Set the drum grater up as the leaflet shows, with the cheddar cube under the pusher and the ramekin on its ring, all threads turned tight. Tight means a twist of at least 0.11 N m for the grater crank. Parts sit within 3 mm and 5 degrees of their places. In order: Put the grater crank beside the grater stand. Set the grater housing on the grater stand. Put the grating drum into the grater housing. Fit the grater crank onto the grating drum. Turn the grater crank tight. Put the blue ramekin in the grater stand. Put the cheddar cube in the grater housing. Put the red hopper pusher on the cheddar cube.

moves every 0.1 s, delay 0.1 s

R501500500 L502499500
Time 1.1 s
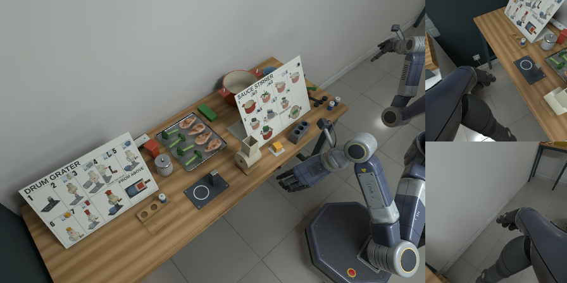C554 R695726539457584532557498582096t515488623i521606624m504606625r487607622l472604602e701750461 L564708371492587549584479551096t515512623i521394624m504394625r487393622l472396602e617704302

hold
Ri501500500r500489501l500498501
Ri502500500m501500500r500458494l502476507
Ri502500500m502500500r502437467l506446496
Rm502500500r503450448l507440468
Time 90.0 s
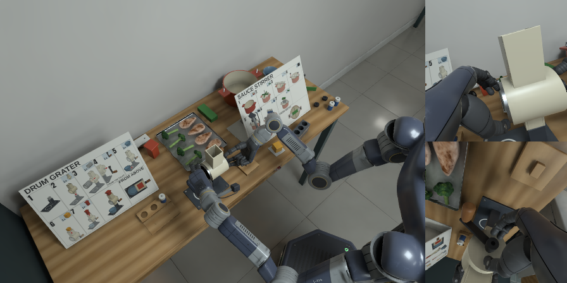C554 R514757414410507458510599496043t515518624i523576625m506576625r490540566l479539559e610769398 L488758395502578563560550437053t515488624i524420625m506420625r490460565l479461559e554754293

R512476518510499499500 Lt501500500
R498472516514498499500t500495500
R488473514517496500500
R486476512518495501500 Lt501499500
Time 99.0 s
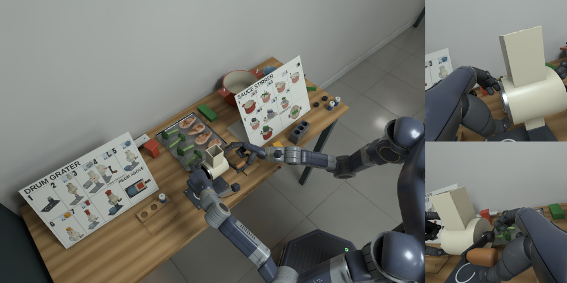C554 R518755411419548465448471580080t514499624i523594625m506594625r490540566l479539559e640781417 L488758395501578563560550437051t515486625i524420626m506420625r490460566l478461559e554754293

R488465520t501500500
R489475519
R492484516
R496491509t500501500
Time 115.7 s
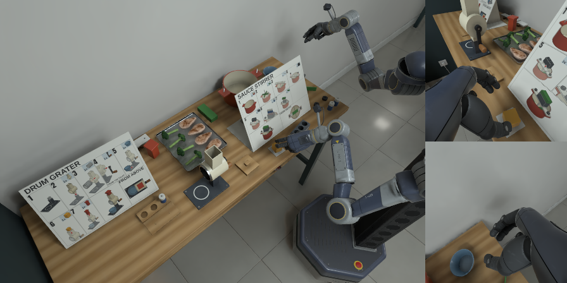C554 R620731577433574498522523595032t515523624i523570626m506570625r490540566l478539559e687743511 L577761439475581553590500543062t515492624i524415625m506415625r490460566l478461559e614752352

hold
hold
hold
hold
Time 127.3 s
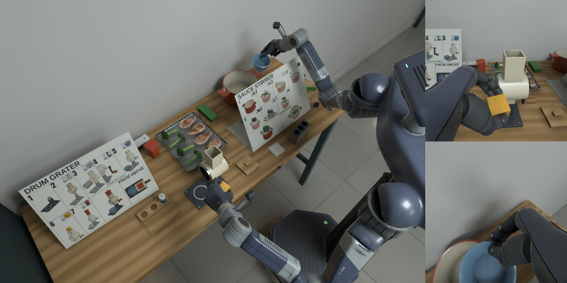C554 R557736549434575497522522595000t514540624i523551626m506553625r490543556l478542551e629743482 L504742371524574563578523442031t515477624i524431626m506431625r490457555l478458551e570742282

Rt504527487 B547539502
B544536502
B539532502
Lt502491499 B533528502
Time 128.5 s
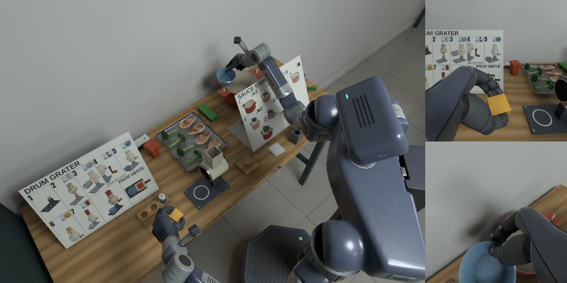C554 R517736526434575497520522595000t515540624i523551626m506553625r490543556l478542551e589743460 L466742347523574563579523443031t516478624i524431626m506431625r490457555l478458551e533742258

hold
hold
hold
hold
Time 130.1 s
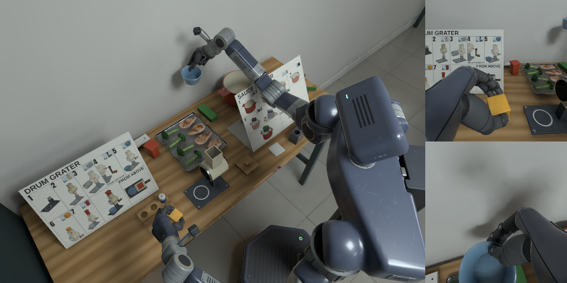C554 R472720510442575468484529595000t515540624i523551626m506553625r490543556l478542551e562719468 L465742347523574563579523443031t515478624i524431626m506431625r490457555l478458551e532742258

R468486461499491500500
R470487458499491501500e480489492
R473488456498491501500
R476490454498491501500
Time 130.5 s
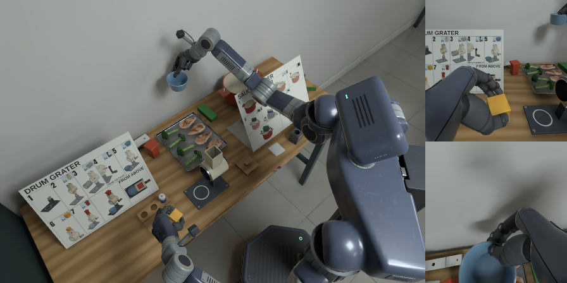C554 R457714493448574458471531591000t515540624i523551626m506553625r490543556l478542551e551714465 L465742347523574563579523443031t515478624i524431626m506431625r490457555l478458551e532742258

R479491452498490501500
R482493451498490500500
R486494450499491500500
R488495449499491501500e487500489
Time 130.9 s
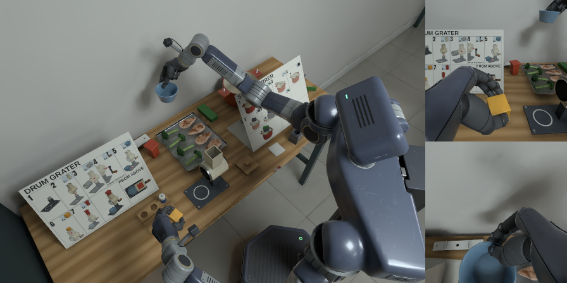C554 R447711472454573449458533585000t515540624i523551626m506553625r490543556l478542551e544712459 L465742347523574563579523443031t515478624i524431626m506431625r490457555l478458551e532742258

R491498448498490500500e489501489
R494500448498489500500e489504488
R497501448498489501500
R499503448499489501500
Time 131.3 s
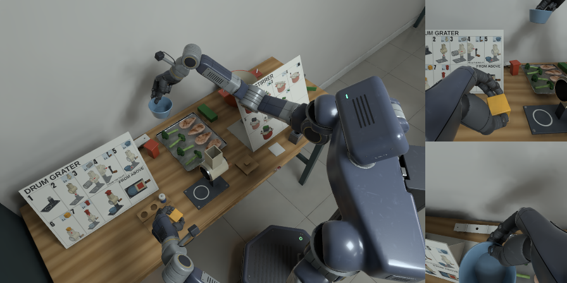C554 R443710450462572442446534577000t515540624i523551626m506553625r490543556l478542551e539714455 L465742347523574563579523443031t515478624i524431626m506431625r490457555l478458551e533742258

R502505448499488500500t505527487m499490495
R504509449499488500500
R507511450499487500500e497512489
R510514451499486500500e499513490
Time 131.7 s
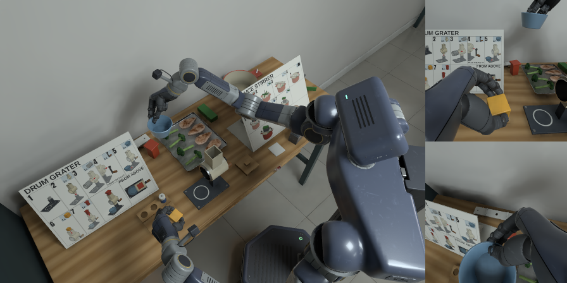C554 R443713427472571435434535566000t515540624i523551626m505553625r490543556l478542551e535719449 L465742347523574563579523443031t515478624i524431626m506431625r490457555l478458551e532742258

R513518454499485501500
R515523456499484501500
R517528460499483500500
R519532465499482500500
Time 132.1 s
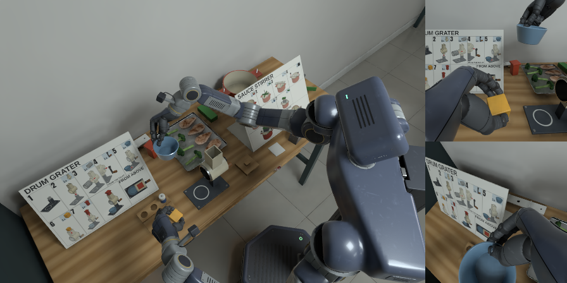C554 R448721406486570430420534550000t515540624i523551626m505553625r490543556l478542551e536727444 L465742347523574563579523443031t515478624i524431626m506431625r490457555l478458551e532742258

R520536471500482501500
R520539476500482501500e514522494
R519542482500482500500e515520496
R519545487501482500500
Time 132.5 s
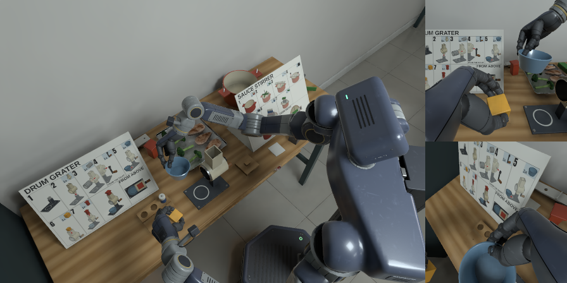C554 R457737392505570428410534526000t515540624i523551626m505553625r490543556l478542551e541738440 L465742347523574563579523443031t515478624i524431626m506431625r490457555l478458551e532742258

R518547491501482501500
R518548495501483501500
R517546499501484500500
R515543502502486500500
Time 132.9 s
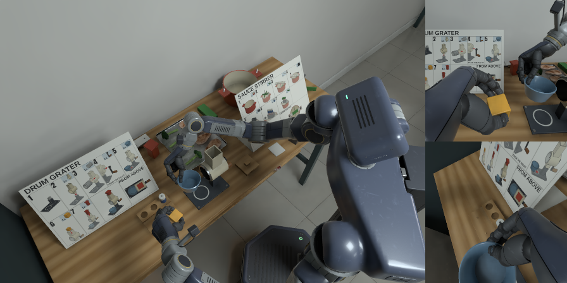C554 R465758388523571433405533502000t515540624i523551626m505553625r490543556l478542551e548746437 L465742347523574563579523443031t515478624i524431626m506431625r490457555l478458551e532742258

R512534502502489501500
R509524501501492501500
R505512501
hold
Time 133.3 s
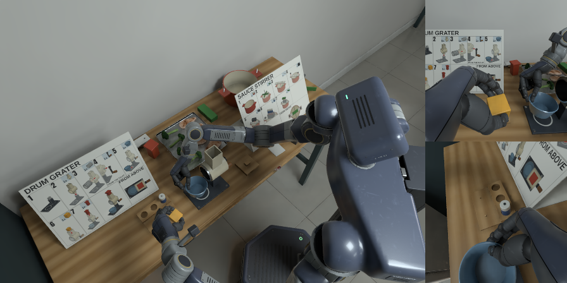C554 R471773389534572440406532486000t515540624i523551626m505553625r490543556l478542551e552750435 L465742347523574563579523443031t515478624i524431626m506431625r490457555l478458551e532742258

hold
hold
hold
hold
R502500501
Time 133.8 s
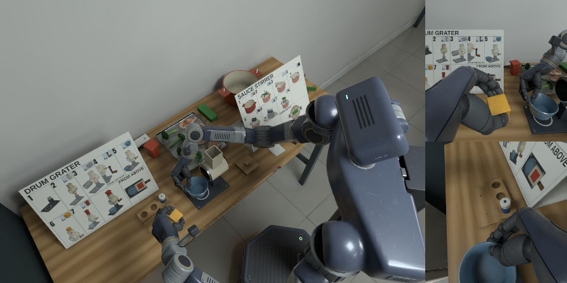C554 R471774389534572440406532485000t515540624i523551626m505553625r490543556l478542551e553750435 L465742347523574563579523443031t515478624i524431626m506431625r490457555l478458551e532742258

hold
hold
hold
R505505502502500497500e499497504
R509511504503500495500
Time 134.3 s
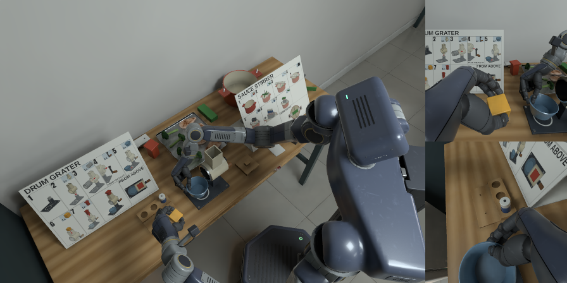C554 R471775389534572440406532485000t515540624i523551626m505553625r490543556l478542551e553751435 L465742347523574563579523443031t515478624i524431626m506431625r490457555l478458551e532742258

R509512505503500496500
R507510503502500497500
R504507501
R502506500
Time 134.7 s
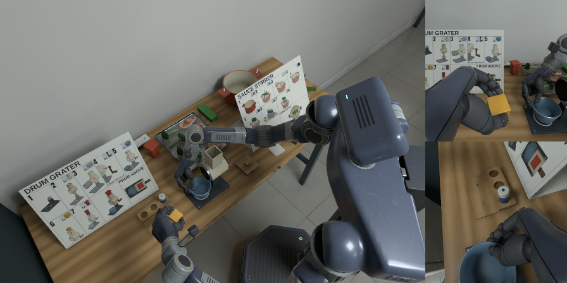C554 R474780391539573443408538487000t515540624i523551626m505553625r490543556l478542551e554751436 L465742347523574563579523443031t515478624i524431626m506431625r490457555l478458551e532742258

R501505500i496484492
R500503500
hold
R501499500
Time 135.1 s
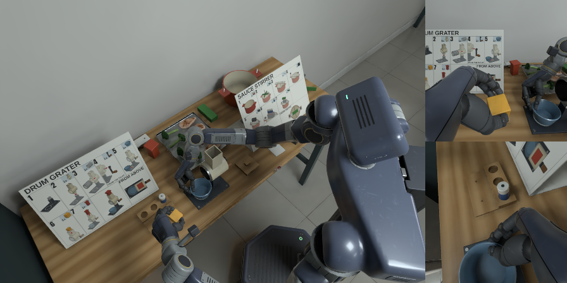C554 R474782391539572443409538487000t514540624i523551625m505553625r490543556l478542551e554751435 L465742347523574563579523443031t515478624i524431626m506431625r490457555l478458551e532742258

hold
hold
Rt502514495i498492497m500495498
Rt500501500i500499500m500499500
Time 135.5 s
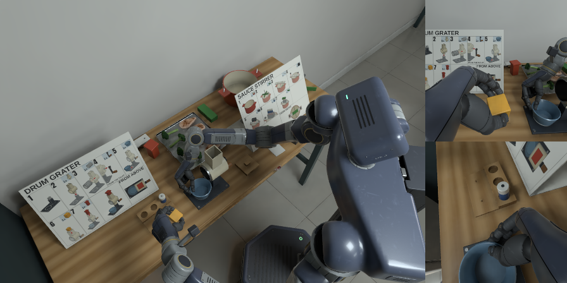C554 R474782391539573443409538487000t514540624i523551625m505553625r490543556l478542551e554751435 L465742347523574563579523443031t515478624i524431626m506431625r490457555l478458551e532742258

Rt500499500i500501500m500501500
Rt500498500i500503500m500503500
Rt500497499i500505500m500504500
R501500500t501493500i501510500m500509500r500499502l500499501
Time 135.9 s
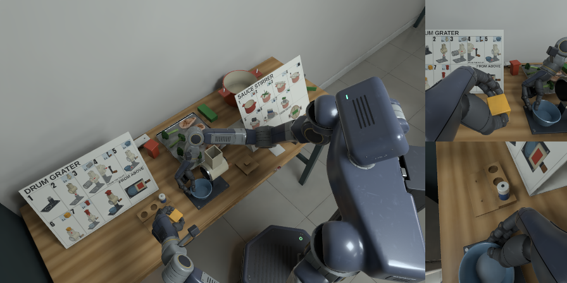C554 R474782391539573443409538487003t514537625i523554626m505556625r490543556l478542551e554751435 L465742347523574563579523443031t515478624i524431626m506431625r490457555l478458551e532742258

Rt501493500i500511500m501508500r500500504l501497503
Ri500507499r500499504l500499504
Ri500503500r500497504l501499503
Rt500499500r500498504l500501504
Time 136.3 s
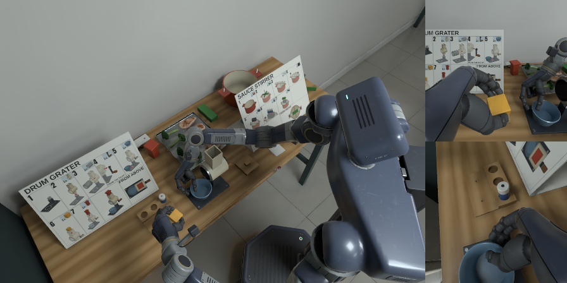C554 R474782391539572443409538487019t515530624i523564625m506564625r490542560l478540554e554751435 L465742347523574563579523443031t515478624i524431626m506431625r490457555l478458551e532742258

Rr500498504l501499504
Rr500500502l501499504
Rr500500502
Rl500500501
R501497501r500500502 L503495505499501500500
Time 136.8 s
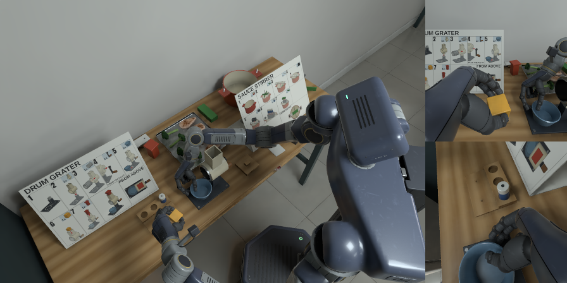C554 R474782391539572443409539487020t515530624i523565626m506564625r490540564l479539559e554751435 L465742347523574563579523443031t515478624i524431626m506431625r490457555l478458551e532742258

R500493503 L508488513498502499500i499506498m501503499
R499490504 L513481522496502499500
R498490504 L517475529494503499500
R496489507 L520472535493504498500
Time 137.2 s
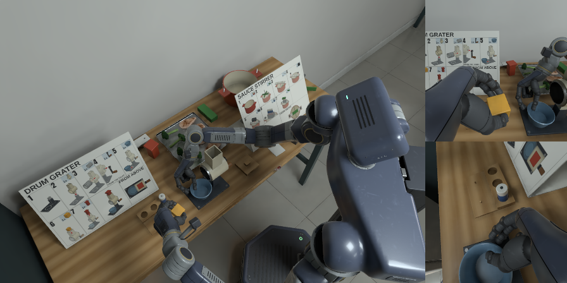C554 R474780392539573443409539487020t515530624i523564626m506564625r490540566l478539559e554751436 L468738352526576560578521441031t515478624i524432625m507431625r490457555l478458551e528739259

R493486513 L520471537493505498500e466467512
R488483521500501502500 L521472538494505498500e467466516
R483481528501504504500 L523473538494504498500e470468521
R483482530502507508500 L524475538494504499500e472469526
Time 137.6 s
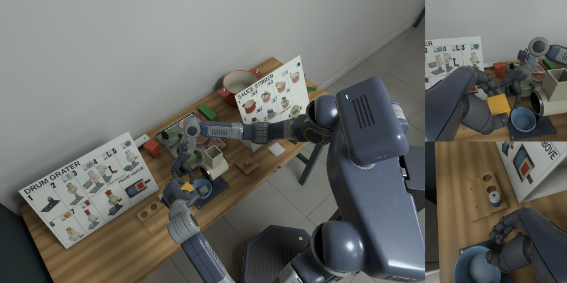C554 R470774397538573443408537487020t515530624i523564626m506564625r490540566l478539559e550747438 L477726367532581550574512434031t515478624i524432625m507431625r490457555l478458551e514725264

R486486528503510512500 L525477538495505499500e475470529
R490487527504511514500 L526480539496505498500
R495484528505509515500 L527483539497505498500
R501479530506507516500 L525489539498505498500
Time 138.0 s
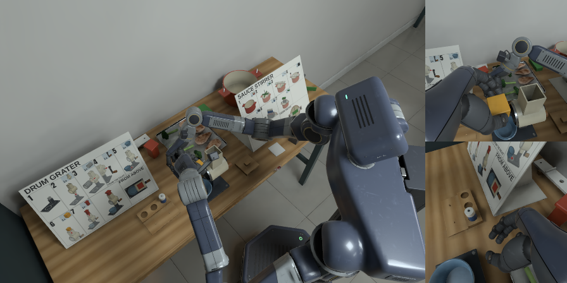C554 R462768410518580442403523501020t515530624i523564626m506564625r490540566l478539559e553747442 L487716384537584540569504428031t515478624i524432625m507431625r490457555l478458551e503712276

R508474532508504516500 L523497537500504497500e491490533
R516470531509501516500 L519504532501503496500
R525467528509497514500e524504509 L513507523503503497500
R534467524508493512500e523502510 L507507513502502498500
